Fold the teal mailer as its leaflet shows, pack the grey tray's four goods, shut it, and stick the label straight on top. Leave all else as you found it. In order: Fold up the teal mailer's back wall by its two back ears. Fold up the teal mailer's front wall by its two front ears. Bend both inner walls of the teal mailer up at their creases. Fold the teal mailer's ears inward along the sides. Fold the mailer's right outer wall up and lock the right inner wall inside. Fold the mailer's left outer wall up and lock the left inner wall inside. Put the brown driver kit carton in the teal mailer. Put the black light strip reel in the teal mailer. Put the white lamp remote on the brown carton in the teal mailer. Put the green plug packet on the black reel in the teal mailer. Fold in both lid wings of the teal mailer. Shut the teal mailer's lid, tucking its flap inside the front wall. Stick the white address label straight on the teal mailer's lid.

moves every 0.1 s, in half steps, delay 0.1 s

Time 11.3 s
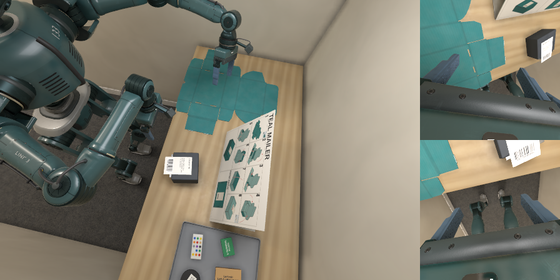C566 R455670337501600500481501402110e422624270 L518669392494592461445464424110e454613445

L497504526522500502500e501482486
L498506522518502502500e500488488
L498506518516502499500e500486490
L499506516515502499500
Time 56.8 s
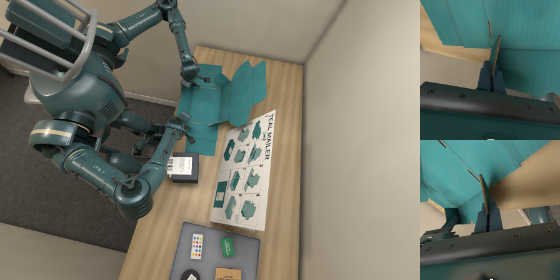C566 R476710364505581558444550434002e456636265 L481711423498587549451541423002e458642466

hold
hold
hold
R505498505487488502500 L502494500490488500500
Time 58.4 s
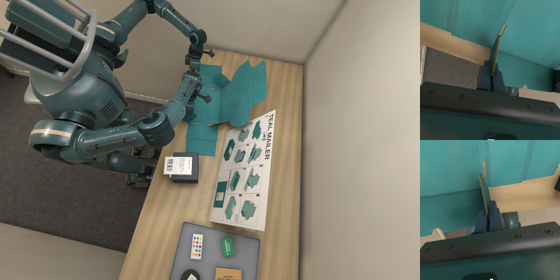C566 R477709370483596476514478403002e466632312 L482711428484595474514477404002e434649487

R497506514458460504500 L499502506475474503500
R500504510472472509500 L499500506480478508500
R505500505491492513500 L503498505487486514500
R511496496515516517500 L508496500498496520500
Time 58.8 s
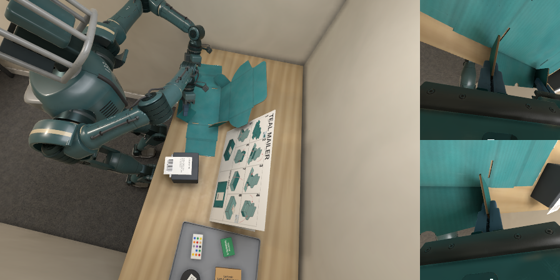C566 R477710372487586450538458418002e462637333 L482711429485588456533462413002e427651491

R516494491530536522500 L511494498506504524500
R518494489536546523500 L513494496507506526500
R516494489534550525500 L513496496507506528500
R514496491530552524500e514520427 L511496498507508528500
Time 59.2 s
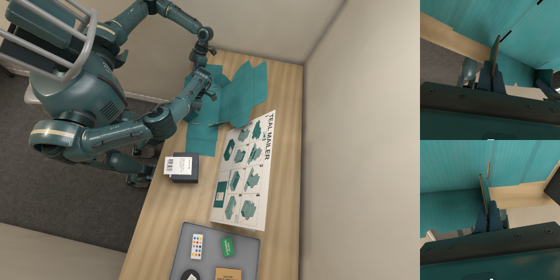C566 R480709370465590474521481404002e466639322 L485710429470586460536471411002e435650487

R514498491528554524500 L511496498507508528500
R514498491526556523500 L511496498505508527500
R512500490524556525500 L513498496505508527500
R512502492522556525500 L511498496505508527500
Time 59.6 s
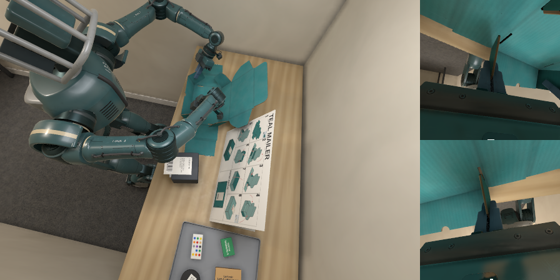C566 R483708368446583511484503401002e469645305 L487709429451580466536483408002e446650479

R509500494518554524528 L511498496505506525528
R507500497509536516500 L507498497503504517500
hold
R500498502500502500500
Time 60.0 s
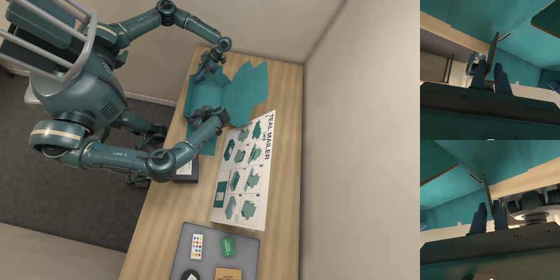C566 R484708366442573536455508411018e468652292 L489709428438573470534490407022e455652471

hold
hold
hold
hold
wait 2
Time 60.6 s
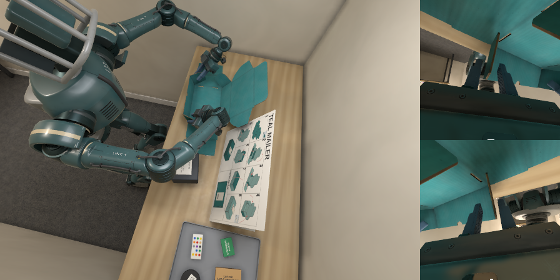C566 R484708366442573536455508411030e468652291 L489709429438573470534490407030e455652471

R524470480498500498500e500478500 L527472516500502498500
R549446457497498493477e498462498 L556448536502504492477
R555464427492490478500e494456480 L564460556505512476500e516468481
R545500407485482462500 L559494573510522461500
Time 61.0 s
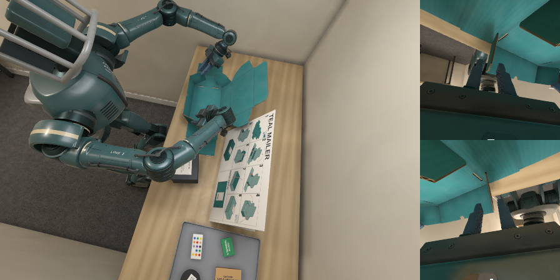C566 R491701360445576535456509410024e468648291 L497702434441576472532490406022e457650468

R539518394479478453500 L561514585514526450500
R541524388478476449500 L563522594515528446500
R543524388478474447500e472462437 L566522599515528444500
R542524392480476449500e467464438 L566526601515528446500
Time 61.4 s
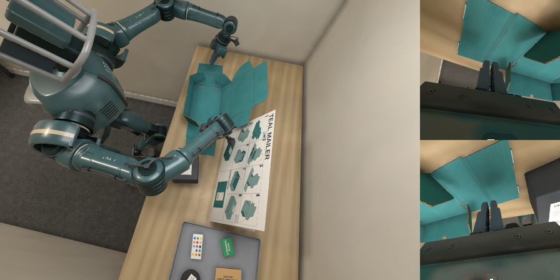C566 R500705337471595515475507403004e464639280 L510705452469594489509491401004e455646471

R535530407482480458500e471476449 L555532590513526454500
R527538428484484466500 L542542576510520461500
R516550460492490480500 L522556543505512476500
R505556487 L507562516
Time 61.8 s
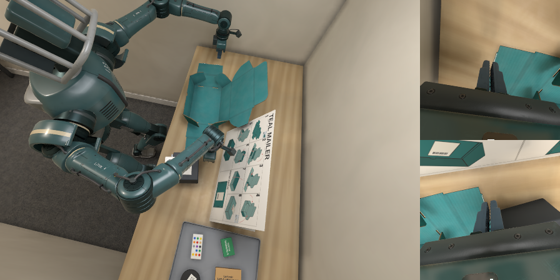C566 R507712319499600500490500401004e458634269 L521713470499600499491499400004e448647478

R500540498 L502542500
hold
R500500502
hold
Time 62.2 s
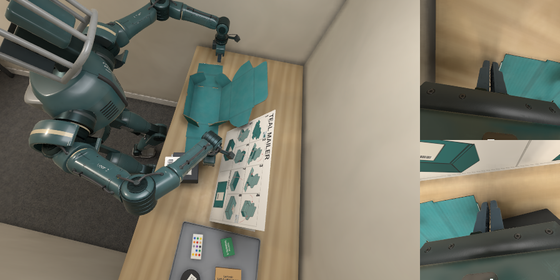C566 R507719319500600500490500400004e458638268 L521720471500600500490500400004e448651478

hold
hold
R500506502 L500506498
R499516504 L498516498
R501520504 L499520496
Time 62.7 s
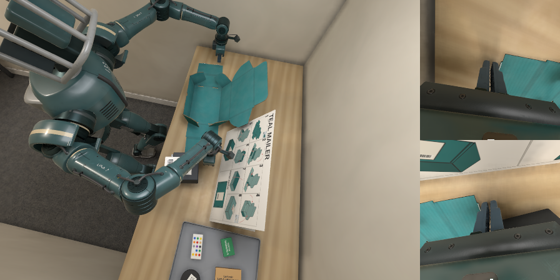C566 R507720319500600500490500400004e458638268 L521721470500600500490500400004e448651478

R501514504 L499514494
R500506508 L500508492
R500504510 L500504490
R502504513 L498504487
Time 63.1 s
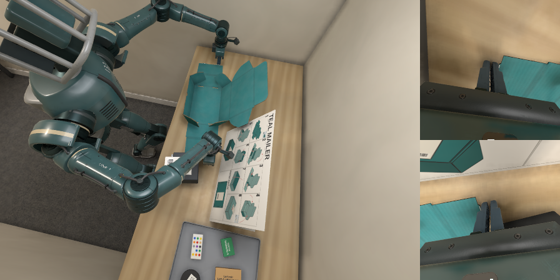C566 R507722320500600500490500400005e459640269 L521723469500600500490500400004e448652478

R501504515 L499504485
R501504515 L500504488
hold
hold
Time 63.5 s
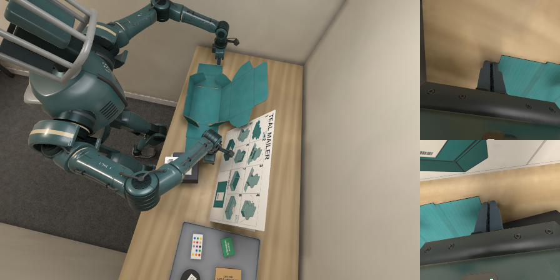C566 R507722321500600499490499401002e460640270 L521723468500600501491501400003e448652478

R500496510 L500498492
R500486508 L500490492
R500470510 L500474490
R500458512 L501458486498500500500
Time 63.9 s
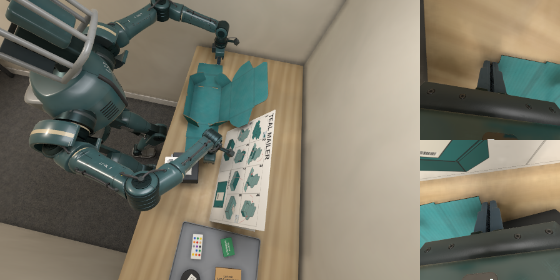C566 R507720321500600499490499400003e460639270 L520722468500600501490501400003e448652478

R501450516 L500452482
R502448521 L500450480
R503450525 L499452475
R503454527e501474516 L497452473
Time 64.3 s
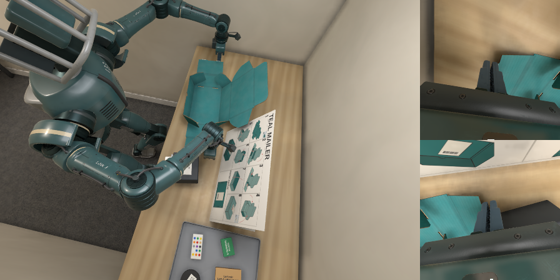C566 R507709324500600499491499400003e459634271 L520711465500600501491501400004e447648479

R502458529 L498458471
R502464529 L498464471
R502478521 L498478479
R501494506 L500496492e505490497
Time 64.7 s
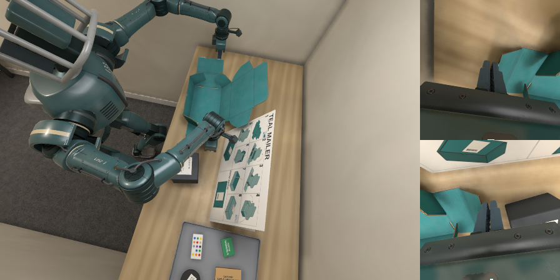C566 R508702329500600500491500400004e459631274 L520703460500600501490501400004e447646478

R500520488 L502522511
R497542473 L503542527
R496552469 L504554533
R496550471 L504552531
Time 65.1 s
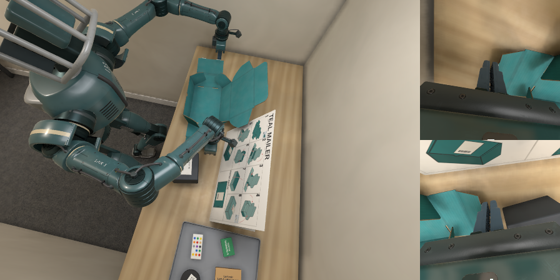C566 R508709325500600500490500400004e459634271 L520710465500600500491500400004e447647479

R496540469508500500500 L502540531492500500500
R496528467515500499500 L504528533485500501500
R499514475 L501514525
L500504508496500499500
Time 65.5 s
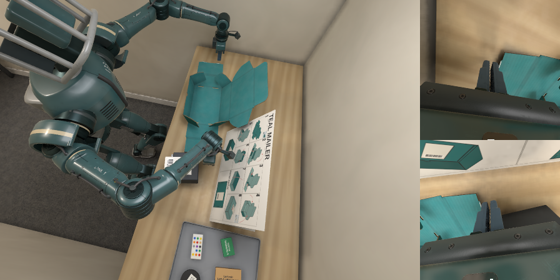C566 R507715319501600506490506401004e457638265 L521717470499600494491494401004e447650479

hold
hold
R500522502508500500500e497508493 L501524496493500503500
R499540506515502499500 L502544492485500503500
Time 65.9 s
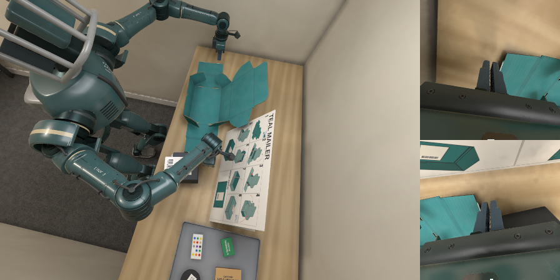C566 R507715319501600507491507401004e456639264 L521717471500600492490493401004e447651479

R499536514513502498500 L500538482
R501512525 L499512473496500499500
R503490525506500499500 L498492471492502500500
R504474519513500498500 L498476479487502502500
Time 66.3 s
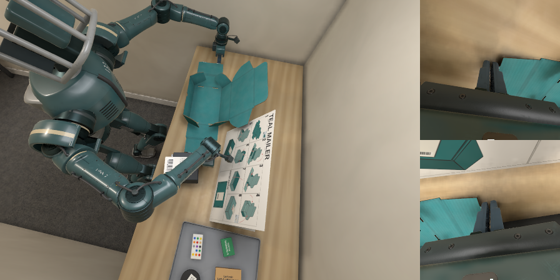C566 R507721322502599514490514402003e456642263 L521723467499599486491486401003e448654478

R503454525517500497500 L499456475485500501500
R502440531517500497500 L498440469484500501500
R503436537516500499500 L497436463484500501500e496476501
R504440540516500499500 L498440461483500503500
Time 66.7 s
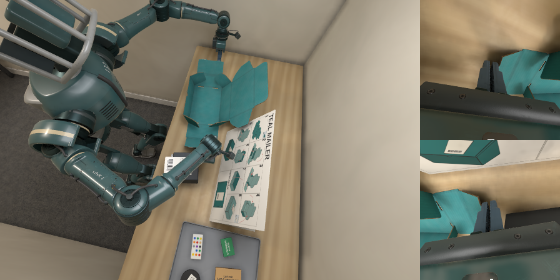C566 R508711326503597525490525404004e454641261 L520713463498597476490476403004e447652479

R506442544516500499500e502482509 L497442455483500503500
R507448548515500499500 L496446450484500501500
R506452554515500497500 L494452446484500501500
R505456556515500497500 L495456444485500501500
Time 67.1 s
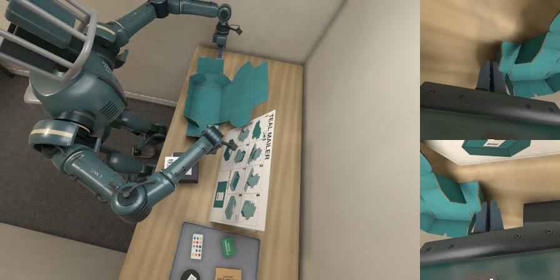C566 R509699336503594535491535407004e455637262 L520701453497594465491465407004e447648479

R506464560510500500500 L494464440491500502500
R506474554 L494472446
R502494511498500500500 L498494489500500500500
R497516463496500499500e488500479 L505516538504500499500
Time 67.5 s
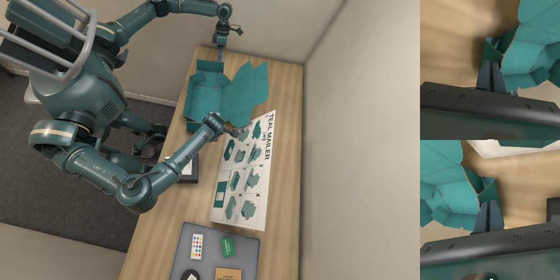C566 R509692347504592540491540409004e458636268 L518694442496592460491460409004e447647478

R494532436489500502500e483498472 L506532562513500498500
R493540433481500502500 L508540565519500498500
R492544437477500502500 L506546564521500498500
R493544442479500502500 L506546560519500498500e500504500
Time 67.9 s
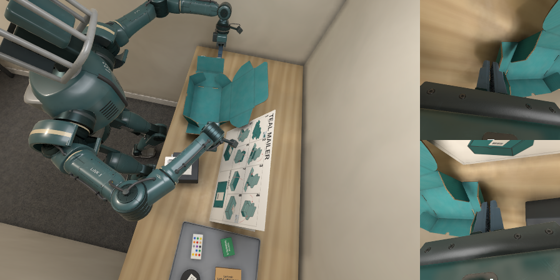C566 R508699334503595531491531405004e455636264 L520700455497595469491469405004e447648479

R493532442483500503500 L507530558516500499500e503496496
R495516444485500501500 L505514556515500499500
R496504467492500500500 L504504533511500498500
L500502512
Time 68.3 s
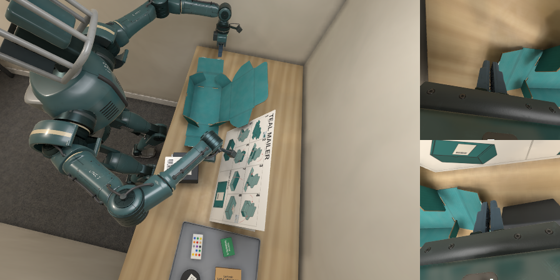C566 R507704322502598519490520402004e453636260 L521706467498598481490481402004e447648479

hold
R500500500
R500496500500498500540 L500496498498502500540
R500480508501488496540 L498478489497512495540
